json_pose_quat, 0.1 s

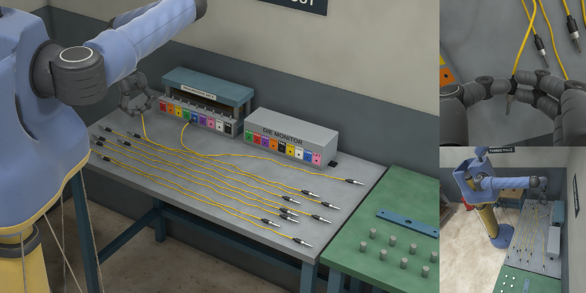R 770 24 67, 1 -16 -99, -78 61 -11, 4, tips 0 -14 157, 15 12 159, -15 13 160. Base. Camera -1208 -1220 1414, 76 35 -55, 41 -91 0
{"arm": {"position": [0.770, 0.024, 0.067], "rotation": [0.029, 0.434, -0.897, 0.075], "gripper": 0.004, "thumb": [0.000, -0.014, 0.157], "index": [0.015, 0.012, 0.159], "middle": [-0.015, 0.013, 0.160]}, "base": [0.000, 0.000, 0.000]}

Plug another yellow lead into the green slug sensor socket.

{"arm": {"position": [0.783, -0.025, 0.067], "rotation": [0.047, 0.276, -0.952, 0.124], "gripper": 0.000, "thumb": [0.000, 0.003, 0.147], "index": [0.015, -0.002, 0.151], "middle": [-0.015, -0.003, 0.151]}}
